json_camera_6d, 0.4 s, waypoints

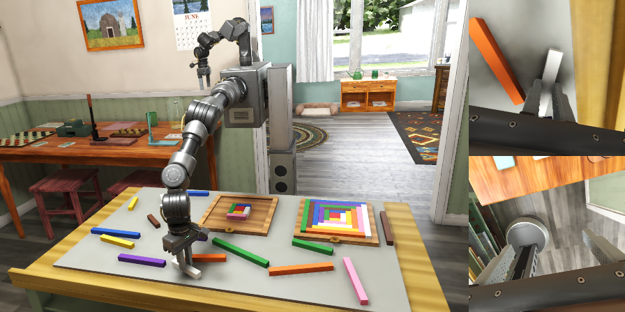R -183 -440 2104, 8 93 35, 27 -36 89, 110. L -152 337 1039, 8 94 35, -63 31 -71, 18. Base. Camera 711, -8 -93 -35
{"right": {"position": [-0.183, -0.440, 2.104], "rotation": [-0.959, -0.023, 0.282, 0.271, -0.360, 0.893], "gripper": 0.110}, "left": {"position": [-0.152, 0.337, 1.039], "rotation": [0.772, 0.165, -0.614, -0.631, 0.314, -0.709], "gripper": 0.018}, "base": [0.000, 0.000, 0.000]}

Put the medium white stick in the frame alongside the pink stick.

{"right": {"position": [-0.183, -0.440, 2.104], "rotation": [-0.959, -0.023, 0.282, 0.271, -0.359, 0.893], "gripper": 0.110}, "left": {"position": [-0.141, 0.305, 1.051], "rotation": [0.797, 0.148, -0.585, -0.599, 0.321, -0.734], "gripper": 0.008}, "base": [0.000, 0.000, 0.000]}
